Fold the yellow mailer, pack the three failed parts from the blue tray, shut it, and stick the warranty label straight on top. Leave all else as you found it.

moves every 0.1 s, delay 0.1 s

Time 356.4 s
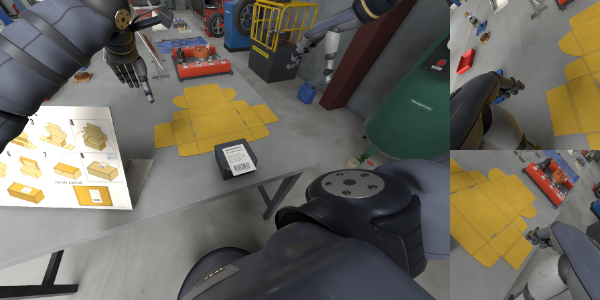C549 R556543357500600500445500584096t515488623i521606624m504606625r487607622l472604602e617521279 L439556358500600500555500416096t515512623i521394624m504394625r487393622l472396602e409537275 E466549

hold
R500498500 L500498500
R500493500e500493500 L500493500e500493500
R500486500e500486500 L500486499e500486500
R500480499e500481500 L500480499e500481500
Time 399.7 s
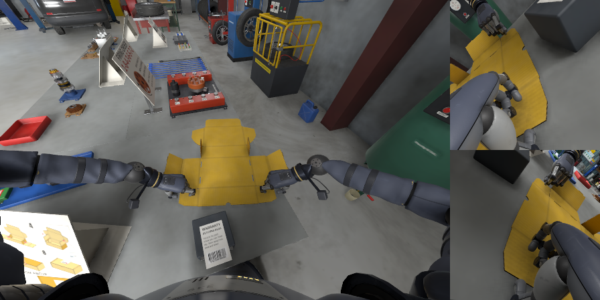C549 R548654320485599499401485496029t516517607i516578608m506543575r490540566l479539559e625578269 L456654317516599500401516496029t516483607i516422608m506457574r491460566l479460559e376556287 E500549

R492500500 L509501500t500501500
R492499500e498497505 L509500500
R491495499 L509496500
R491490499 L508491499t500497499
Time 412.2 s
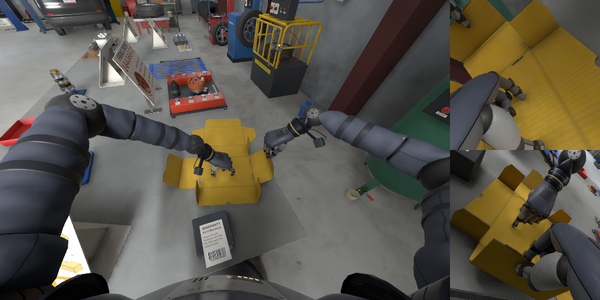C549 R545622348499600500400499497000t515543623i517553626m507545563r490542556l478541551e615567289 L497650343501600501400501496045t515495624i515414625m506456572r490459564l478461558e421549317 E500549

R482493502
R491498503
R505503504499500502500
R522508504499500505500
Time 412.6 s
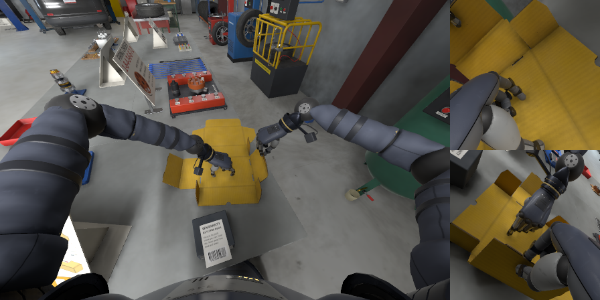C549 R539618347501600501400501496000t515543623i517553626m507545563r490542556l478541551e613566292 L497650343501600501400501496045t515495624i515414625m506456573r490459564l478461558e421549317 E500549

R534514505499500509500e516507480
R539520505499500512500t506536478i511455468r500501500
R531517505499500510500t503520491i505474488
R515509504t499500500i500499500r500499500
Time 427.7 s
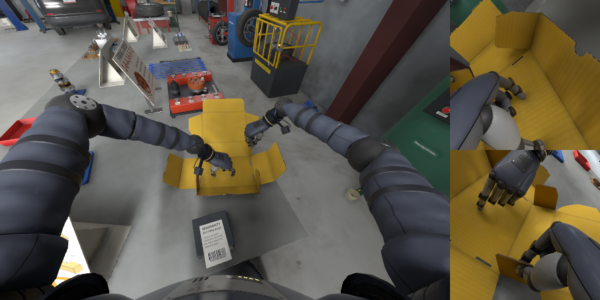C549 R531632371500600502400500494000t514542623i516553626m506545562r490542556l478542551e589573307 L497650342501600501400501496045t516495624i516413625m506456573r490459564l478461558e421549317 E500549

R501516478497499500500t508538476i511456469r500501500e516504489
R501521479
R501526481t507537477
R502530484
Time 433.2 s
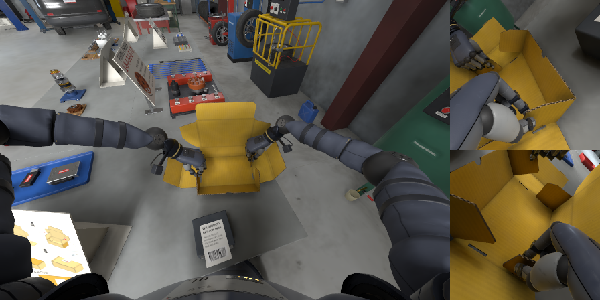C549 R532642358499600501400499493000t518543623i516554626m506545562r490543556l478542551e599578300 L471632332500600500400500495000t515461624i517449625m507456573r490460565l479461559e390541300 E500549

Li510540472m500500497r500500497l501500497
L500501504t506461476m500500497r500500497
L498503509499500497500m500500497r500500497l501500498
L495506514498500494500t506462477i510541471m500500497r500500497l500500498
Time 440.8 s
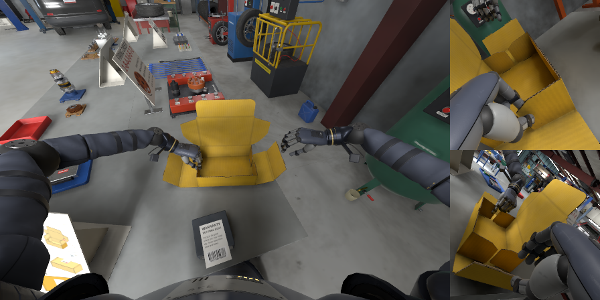C549 R564616348454588514415452519024t515526624i521564626m504564625r487565622l472567609e628572266 L468642347524596486403524496000t516457622i516447625m507455563r490457556l478459551e391566301 E500549

R511504499501506506500t502515495i500490497m500493498
R511504498501506506500t500503499i500498499m500499499
R512505499501507506500t501515496i500493498m500497499r500499500e503506486
R512504499501507506500t499494503i500505502m500502502e503506485
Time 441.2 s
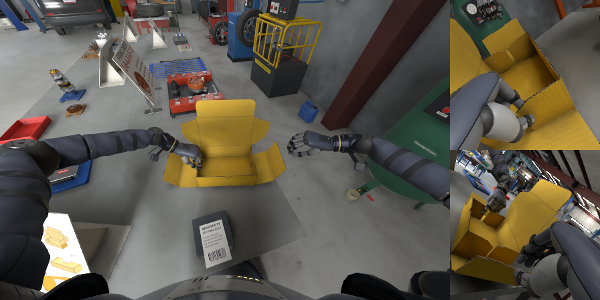C549 R569617346447583520421444526005t516538622i521556624m504559624r487562622l472564609e630573260 L468642347524596486403524496000t516457622i516447625m507455563r490457556l478459551e391566301 E500549

R511505499501506506500t500501500i500499500m500499500e502506488
R509505499501505505500t499492503i500505502m500502501
R506507500501505504500
R503508500501504503500
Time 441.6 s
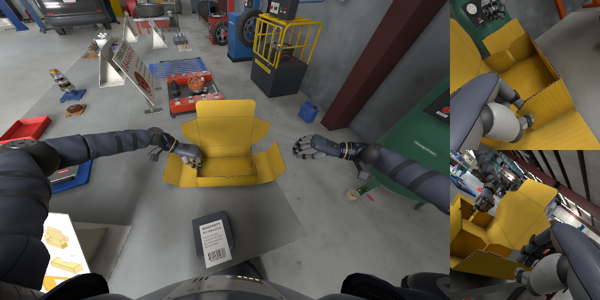C549 R573619345442577527429437531007t515537623i521558625m504559625r487561622l472563609e631575255 L468642347524596486403524496000t516457622i516447625m507455563r490457556l478459551e391566301 E500549

R500510500500502503500e498510495
R498511501500501502500
R495512501
R494512502
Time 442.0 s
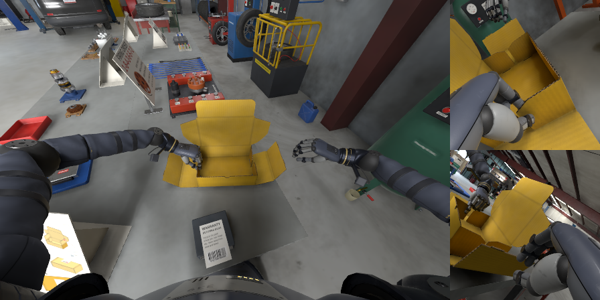C549 R574622345440574530433433533013t515533625i521561626m504561625r487561622l472563609e631578253 L468642347524596486403524496000t516457622i516447625m507455563r490457556l478459551e391566301 E500549

R493513502e496512500
R493513502e495513499
R493513501e495512499
R494513501e496510500
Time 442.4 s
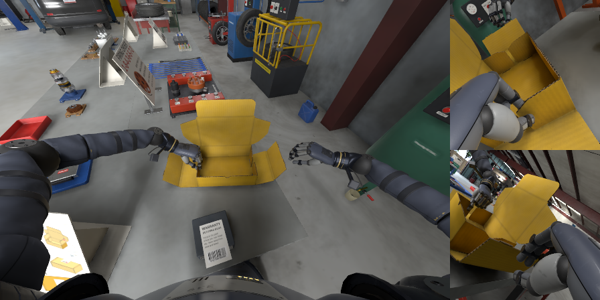C549 R571627345440574530434433533013t515533625i521561626m504561625r487561622l472563609e629583253 L468642347524596486403524496000t516457622i516447625m507455563r490457556l478459551e391566301 E500549

R493513502e495511500
R495510502
hold
hold
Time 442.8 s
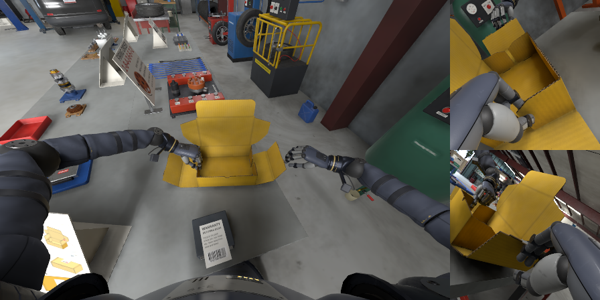C549 R569632345440574530433433533013t515533625i521561626m504561625r487561622l472563609e627587253 L468642347524596486403524496000t516457622i516447625m507455563r490457556l478459551e391567301 E500549

hold
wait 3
R500500502
hold
R500501502
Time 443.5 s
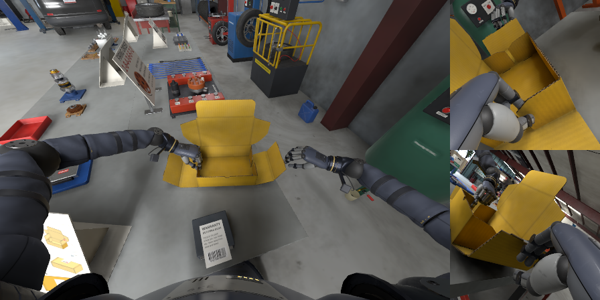C549 R569632345440574530433433533013t515533625i521561626m504561625r487561622l472563609e627587253 L468642347524596486403524496000t516457622i516447625m507455563r490457556l478459551e391567301 E500549

hold
R498501502t500497500i500503500m500502500r500503500l500502500
R490502503500498500500
R481502504500495500500r500502500e491515508
R475498504500492501500e487520510
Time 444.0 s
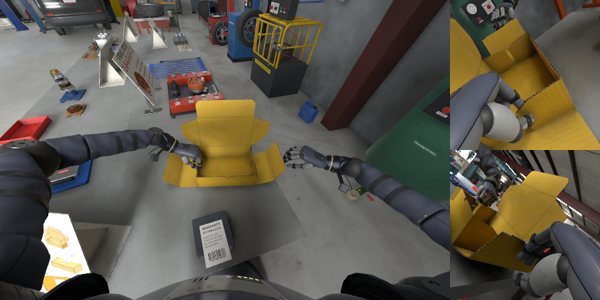C549 R566632345440574529433433532017t515531625i521563626m504563625r487564622l472565609e626588254 L468642347524596486403524496000t516457622i516447625m507455563r490457556l478459551e391567301 E500549

R472494503500489501500t500497500i500503500m500503500r500502500l500503500e485518513
R472492503500487501500e485513520
R472493504500485501500t500497500i500504500m500503500r500503500l500503500
R472497504500484501500t500497500i500505500m500503500r500504500l500504500
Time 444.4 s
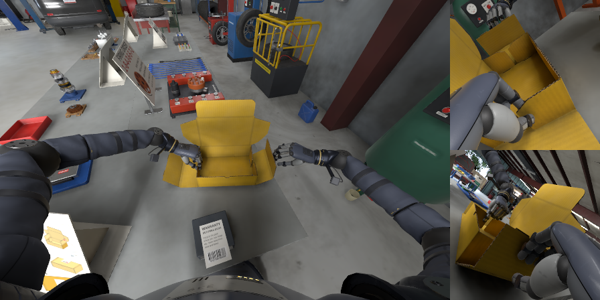C549 R554630346434573518429432519022t515528625i521565625m504565625r487566622l472568609e620595260 L468642347524596486403524496000t516457622i516447625m507455563r490457556l478459551e391566301 E500549

R472500504500484501500t500497500i501506500m500503500
R473503505499484501500t500496500i501507500m500505500r500504500l500504500
R473505505499485501500i501506500m500503500
R472507503500491501500t501495500i500508500m500505500r500504500l500505500
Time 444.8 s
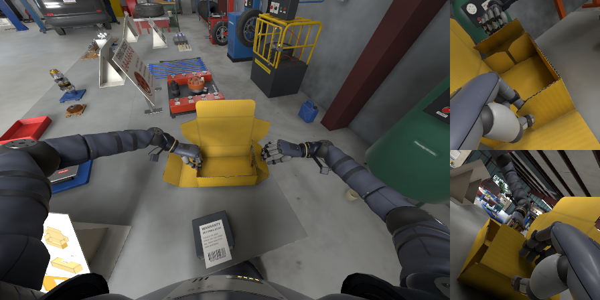C549 R543629346431572502428430502031t514525625i521571625m504570625r487570622l472572609e611599273 L468642347524596486403524496000t516457622i516447625m507455563r490457556l478459551e391566301 E500549

R473508501500497501500i500503500
R483506501t501497500i499500500
R494503501t500498500i500497500m500501500r500501500
hold
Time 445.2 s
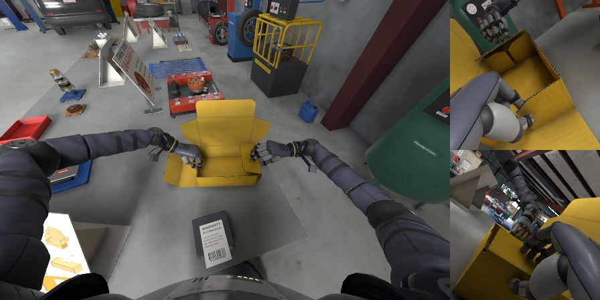C549 R534631346430571498429430498040t515520625i521575625m504574625r487573622l472576609e605602278 L468642347524596486403524496000t516457622i516447625m507455563r490457556l478459551e391566301 E500549

hold
R494507502500500497500i500501500m499501500r500501500
R489511502500500494500e499497505
R489511502500500489500r500501500
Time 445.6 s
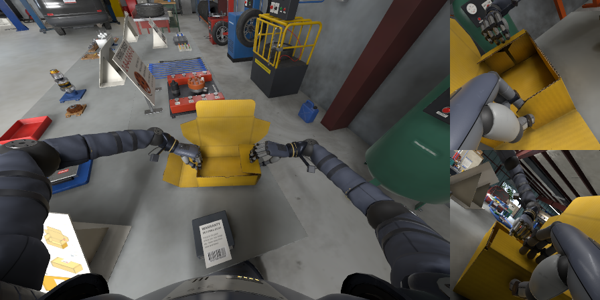C549 R532633346432573498427432498041t515519625i521574625m504575625r487574622l472576609e605602278 L468642347524596486403524496000t516457622i516447625m507455563r490457556l478459551e391567301 E500549

R493510503501500485500
R495510502501500484500
R495510502500500484500i499499500m500498500
R495511502500500484500m501498500
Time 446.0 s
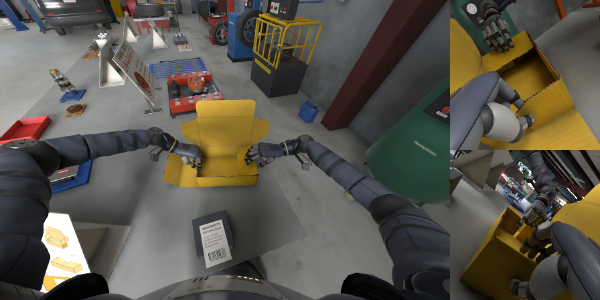C549 R530637347448586499414448497042t515519625i521576625m503576625r487575622l472576609e606598281 L468642347524596486403524496000t516457622i516447625m507455563r490457556l478459551e391567301 E500549

R496510502500500484500t500501500i499500500m501500500r500497500l501497500
R499509502499500487500t500509499i500497500m501498500r500496500l501496500
R501508502498499491500
R502507502498499494500i501496500r500498500l500498500
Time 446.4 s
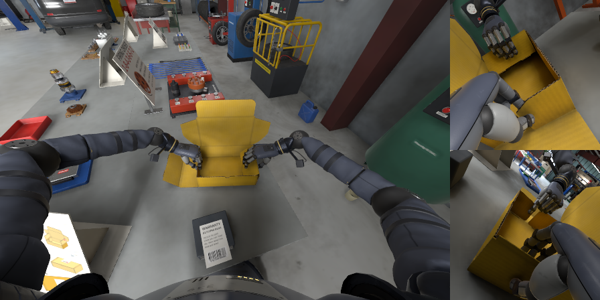C549 R530641347467594498406467497037t515523624i520574625m504575625r487572622l473573609e606594284 L468642347524596486403524496000t516457622i516447625m507455563r490457556l478459551e391567301 E500549

R502507502498499495500t501505499i500495499m500497499r500498499l500498500
R502508502497499495500t500505499i500494499m500496499r500497499l500497500
R502507502497499495500t500506499r500498500
R503507502497500495500t500506499i500496500m500497500
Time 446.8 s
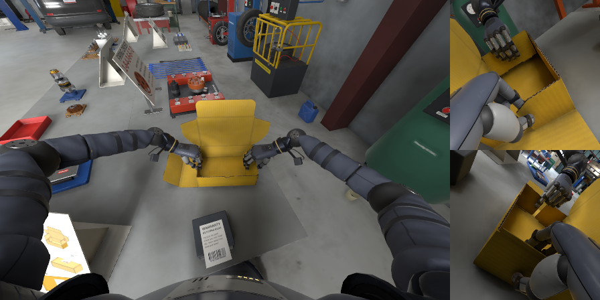C549 R531643347474596494403474497027t516529623i521571625m504571624r487570621l473570609e605593286 L468642347524596486403524496000t516457622i516447625m507455563r490457556l478459551e391567301 E500549

R504508502497500495500t500507499i500495500m500497500l500499500
R504509502497499495500i500493499m500496500r500497499l500498500e497495506
R504510502497499495500t501506498i500491498m500494499
R504510502498500496500t501506498i500490498m500494499r501496499l500497500 L500509501
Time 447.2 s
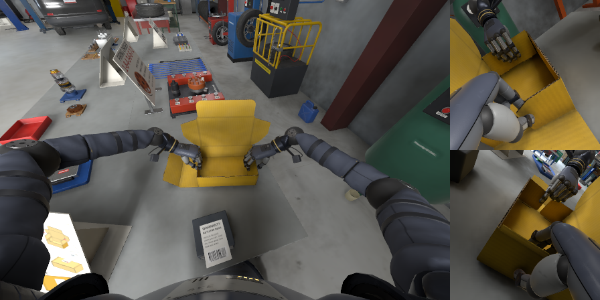C549 R532645347481598490402480497020t516535623i521570625m504570625r487570621l473569609e604592289 L468642347524596486403524496000t516457622i516447626m507455563r490457556l478459551e391567301 E500549

R504510502t501506498m500494499 L500507502498501501500
Rt500506498i500491498 L500505503
Rt500507498i499491498m500495499r500498500 L500504503498501501500
R503509502496500499500t500507498i499491498r500497500l500498500 L500504503
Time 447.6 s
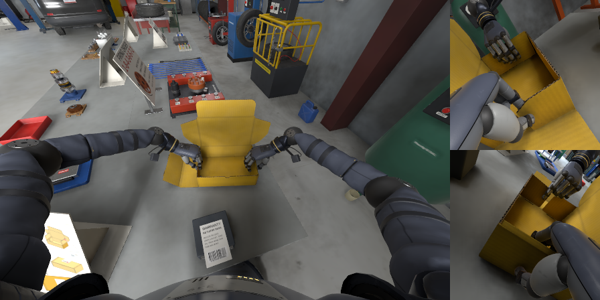C549 R533646347483598489402482497013t516538621i521566624m504566624r488567621l473567609e603591290 L468642347524596485403524497000t516458622i516447625m507455563r490457556l478459551e392567301 E500549

R503512502493499499500t500508498i499490498m500495499 L500504503
R503513502489498499500t500508498i500490498m500495499r500497499
R503511502486498499500t500509497i500489497m500495499r500497499l500498499
R503511502483498499500t500510497i500489497m500495499r500497500
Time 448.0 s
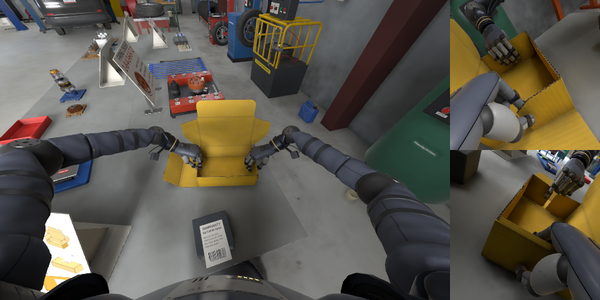C549 R533647347484596478402482496009t516540621i521564624m504564624r488564620l473565609e599592293 L468642347524596485403524497000t516458622i516447625m507455563r490457556l478459551e393567302 E500549

R503511502482498499500t501512496i500488497m500495499r500498500
R504511502481498499500t502516494i500490497r500500501
R503512503480499498500t503518493i500490497m500497500r500499500
R502513501482500498500t504520492i499489496m500496499 L501505503499501501500
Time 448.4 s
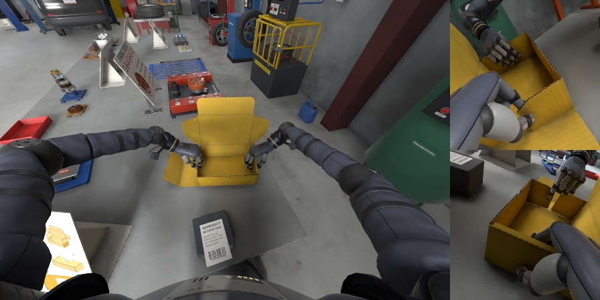C549 R534646348486591461402482494005t513540621i521560624m504560623r488563621l473564609e590591300 L468641348524596485403524496000t517457622i516447626m507455563r490457556l478459551e393567303 E500549

R502515500t505521491i499487496m500495499r500498500 L500506502
Rt505523489i499486495m500494498
Rt505524489i500485495r500498500
Rt506525488i500484494m500493497
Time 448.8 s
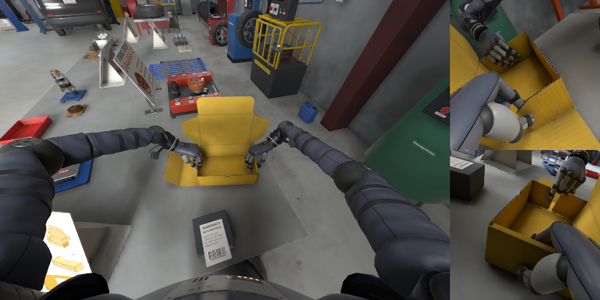C549 R534646349486590459402482494004t513541622i520560625m504559624r488561621l473564609e587591302 L468641348524596484403523497000t517457622i516447626m507455563r490457556l478459551e393567303 E500549

Rt506527487r500498500
Rt506528486i499482493m501492497r500498500
Rt506529485
Rt506530484i499481492r500497499 Le503494504
Le506486508
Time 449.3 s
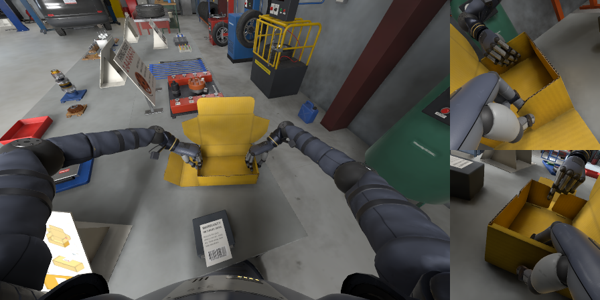C549 R534646349486590460402482494004t514541622i521560625m504559624r488559621l473564609e587590302 L468641348524596484403523497000t517457622i516447626m507455563r490457556l478459551e393567303 E500549

Rt506531483i498480492m500491496r500497499l500499500 Le507483508
Rt506532482i498480491r500497499 Lt504464477i510542470e508485508
Rt506533481i498479491m500490496 L501506502e510485509
Rt507534480r500496499 Le511484509
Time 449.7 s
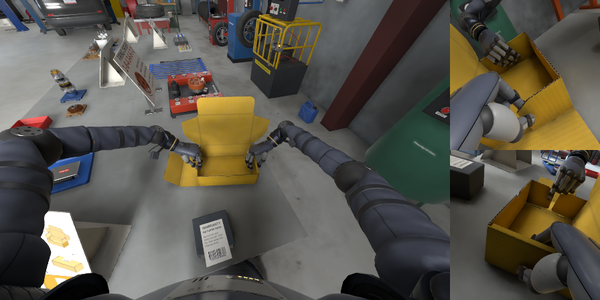C549 R534646349486590460402482494004t513541622i520560625m504559624r488559621l473564609e587590302 L468641348524596484403523497000t517457622i516447626m507455563r490457556l478459551e395560306 E500549

hold
Rt508536478i502478490m500490495l500499500
hold
hold
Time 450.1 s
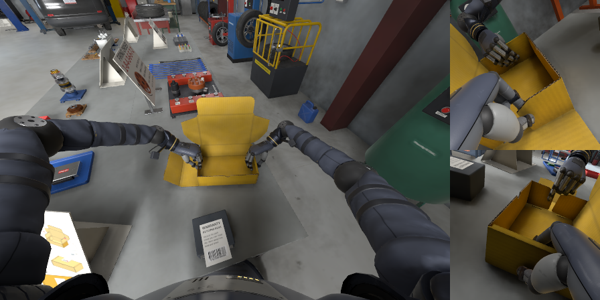C549 R534646348486590459402482494003t513541622i517559625m504559625r487558621l473563609e587590302 L468641348524596484403523497000t516457622i516447626m507455563r490457556l478459551e398556308 E500549

hold
R502514500491502498500 L502502503504499503500
R501513501495503499500 L504499503508497505500e492489496
R501511502497503499500 L506499503509497506500
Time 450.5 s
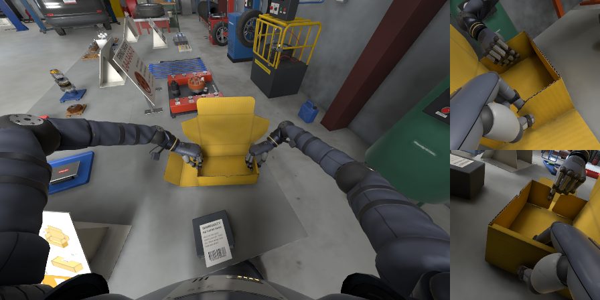C549 R534646348486591461402482494003t513541622i518560625m503559625r487558621l473563609e588590301 L469641348521597488402521497000t516457622i516447625m507455563r490457556l478459551e398554307 E500549

R501510502499503499500 L508500502507499506500t503472485i507534480e500491500
L506501502504500505500t501490496i502512495
Lt501500500i500499500
Lt501501500i500497500
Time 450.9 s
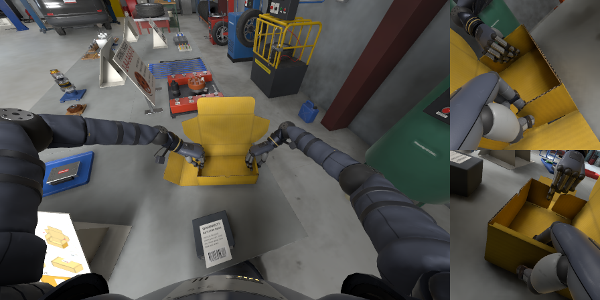C549 R534646348486592463402483495003t514542622i518560625m503559624r487558621l472563609e590591299 L471641348514599497401514496000t515459623i516447625m507455563r490457556l478459551e397551306 E500549

Lt501502500i500496500
Lt501503500i499496500
R501509501 Lt500508500i498493499m500501505r500502503l500500503
Lt500507501i499494500m500501504r500502506l500501503
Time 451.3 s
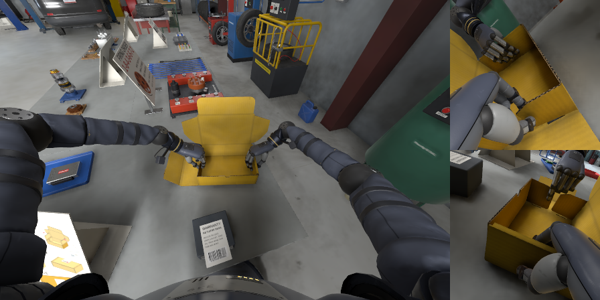C549 R534646348486592463402483495003t514542622i518560625m503559624r487558621l472563609e590591300 L471641348514599497401514496000t516462623i516442626m507455563r490457556l478459551e397550306 E500549

Lt499505501m500501508r500501504l501502506
L500501502i500499500m500500504r500500503l501501503
L500498502t500505501i500496500m499499504r500500502
L500484502501500502500t500504500m499500502l500500502
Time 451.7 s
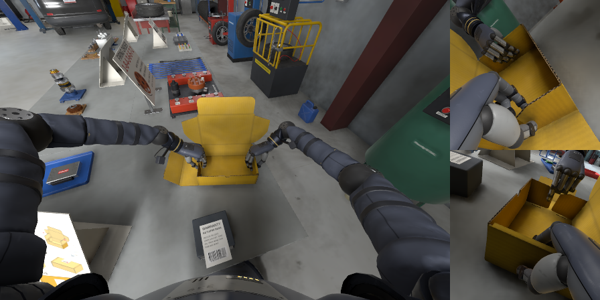C549 R534646348486592463402483495003t514542622i518560625m503559624r487558621l472563609e590591300 L471641348514599497401514496006t515468624i515437625m507456570r490459561l479460556e397550306 E500549

L498469501503499504500t500505500m500500502r500500502e493475493
L489462499502499502500t500504500i500497500m500500502r500500502e480480483
L476465497501500497500m500500502r500500502l500500502e470492475
L460479497500500494500r500500502e464506469
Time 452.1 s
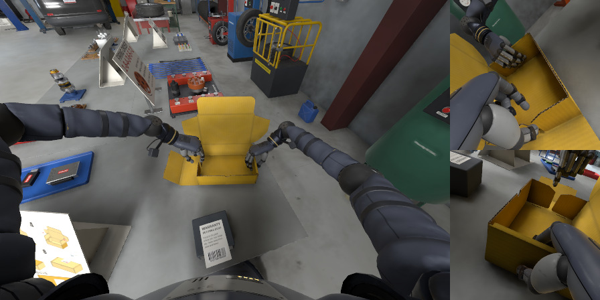C549 R533646348486592463402482495003t514542622i518560625m503559624r487558621l472563609e589591300 L467627347512599501401512496014t515474624i516433625m506456573r490459564l478461558e392543302 E500549

L450494496500500492500e464515466
L447503496500500490500r500501501l501500501
L450508497500500488500i499500500r500501501
L454515501500501486500
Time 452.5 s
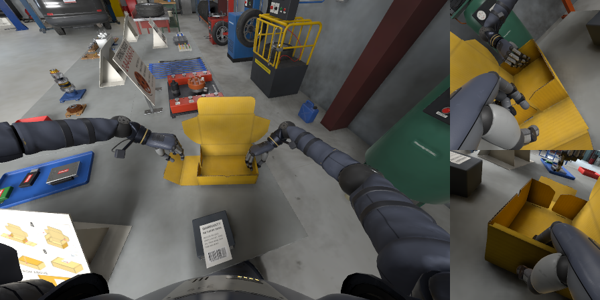C549 R534646348486592463402483495003t514542622i518560625m503559624r487558621l472563609e590591300 L447623345525597502403525496016t515475624i516432625m506456574r490459566l479461559e377547288 E500549

L459521505500501484500
L468524507500500485500
L479525506500500487500
L496523505500500492500
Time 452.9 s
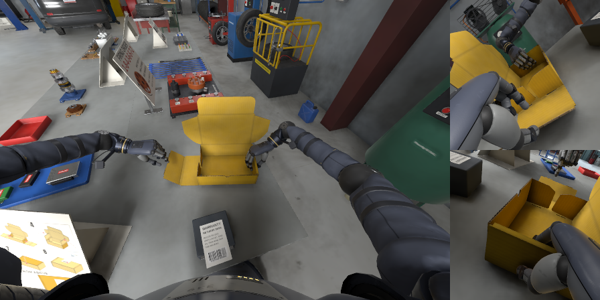C549 R534646348486592463402483495003t514542622i518560625m503559624r487558621l472563609e590591299 L431631346546589502411546497016t515475624i515432625m506456574r490460566l479461560e374560282 E500549

L511521504
L518520503
L517518503
L510512502
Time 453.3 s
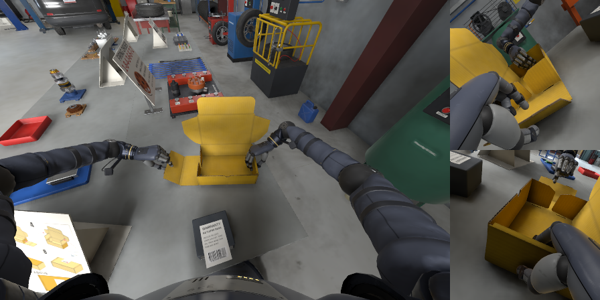C549 R534646348486592463402483495003t514542622i518560625m503559624r487558621l472563609e590591299 L435640347551586502414551497016t515475624i515432625m506456574r490460566l479461560e377567286 E500549

hold
hold
L501501502t500496500i500504500
L501501502t500495500i500505500
Lt500495500
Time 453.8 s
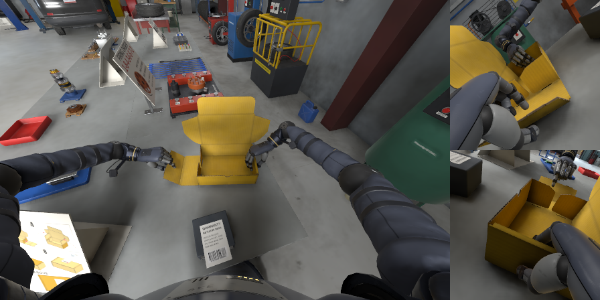C549 R534646348486592463402483495003t514542622i518560625m503559624r487558621l472563609e590591299 L437642347550586502414550497015t515474624i515433625m506456574r490460566l479461560e378569287 E500549

Lt500496500i501505500
Lt500496500i501505500
Lt500496500i501505500
Lt499496500i500505500
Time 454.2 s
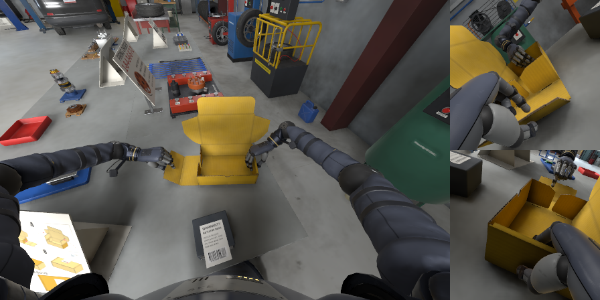C549 R534646348486592463402483495003t514542622i518560625m503559624r487558621l472563609e590591299 L437642347550586502414550497006t515469624i516439626m506456574r490460566l479461560e378569287 E500549

Lt499496500i500505500
Lt500496500i500505500
Lt500495500i500505500
Lt500495500i500505500
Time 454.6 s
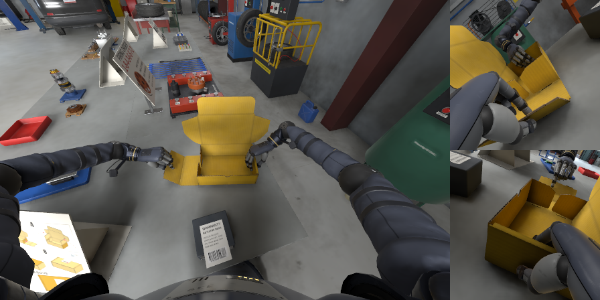C549 R534646348486592463402483495003t514542622i518560625m503559624r487558621l472563609e590591299 L437642347550586502414550497000t515464625i516445626m506456574r490460566l479461560e378569287 E500549

Lt501493497i502508497
Lt503477490i505524488m500500498r500500498l500500498
Lt506462478i508535476m500500497r500500497
Lt507457473i509538471m500500497l501500497
